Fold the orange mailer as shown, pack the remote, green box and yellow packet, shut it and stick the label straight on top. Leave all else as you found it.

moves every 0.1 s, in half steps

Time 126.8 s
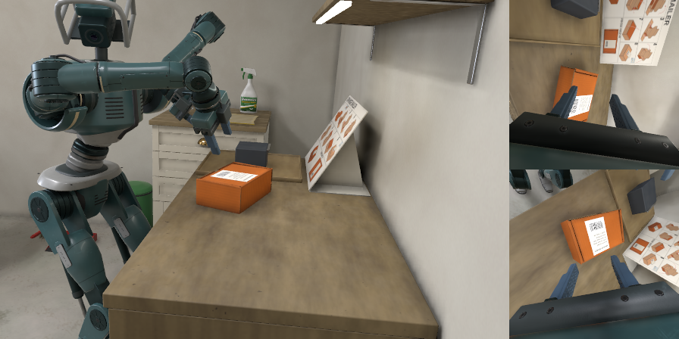C516 R483561529524581553533442574060e396525491 L473563588579561493558422475060e462490647

hold
hold
hold
hold
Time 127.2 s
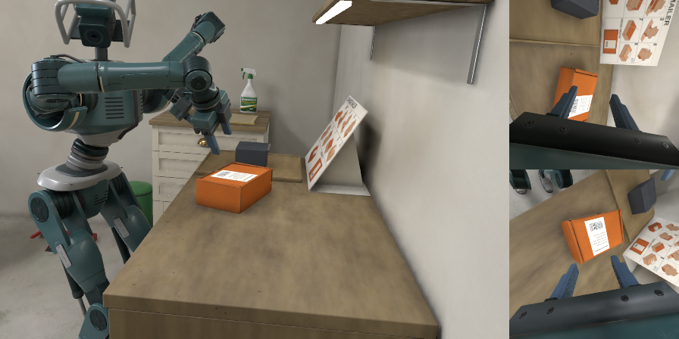C516 R483561529524581553533442574060e396525491 L473563588579561493558422475060e462490647

hold
hold
hold
hold
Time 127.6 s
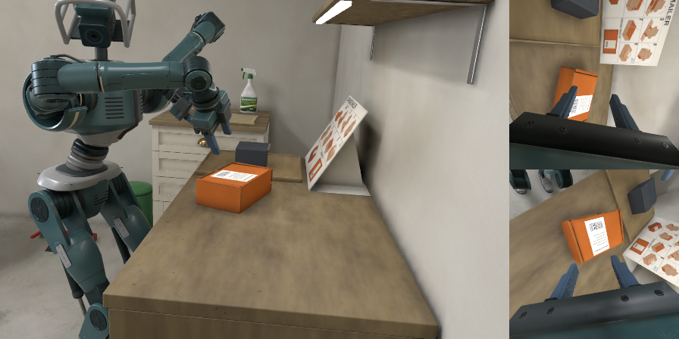C516 R483561529524581553533442574060e396525491 L473563588579561493558422475060e462490647

done
